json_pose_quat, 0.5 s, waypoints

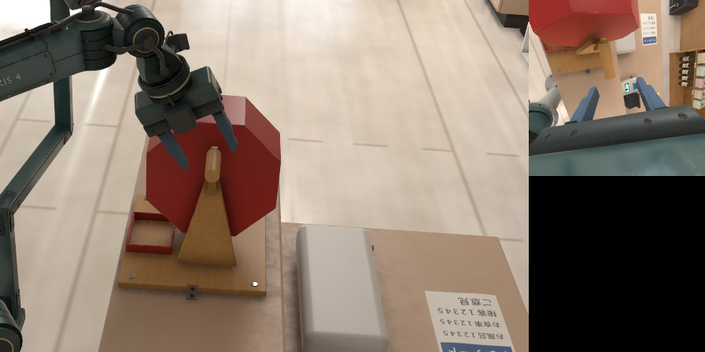R 290 160 288, 42 21 -88, 89 6 44, 66. Camera 313 -923 924, 5 85 -53, 100 0 9
{"arm": {"position": [0.290, 0.160, 0.288], "rotation": [0.090, 0.649, 0.721, 0.226], "gripper": 0.066}}

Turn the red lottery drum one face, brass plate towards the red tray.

{"arm": {"position": [0.276, 0.186, 0.283], "rotation": [0.053, 0.663, 0.708, 0.239]}}
